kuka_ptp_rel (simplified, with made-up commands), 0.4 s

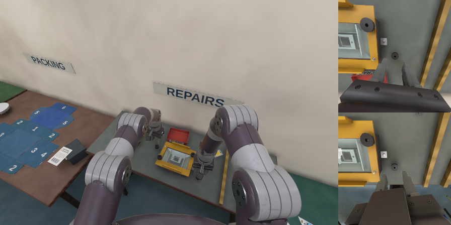R joints -6 30 38 100 0 11 15, 394 -152 1065, 2 0 -100, -16 -99 -1, 42. L joints -10 64 15 53 0 47 -18, 586 98 1065, 1 0 -100, 48 88 1, 42. Torso joints 959. Base. Camera 26 2 1839, 72 2 -69, 3 -100 0

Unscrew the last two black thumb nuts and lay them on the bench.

R: PTP_REL {A1 -0.63, A2 1.70, A3 -3.39, A4 -3.92, A5 -0.28, A6 5.31, A7 44.88}
L: PTP_REL {A1 -1.23, A2 -8.92, A3 4.92, A4 9.16, A5 0.13, A6 -5.46, A7 -43.98}
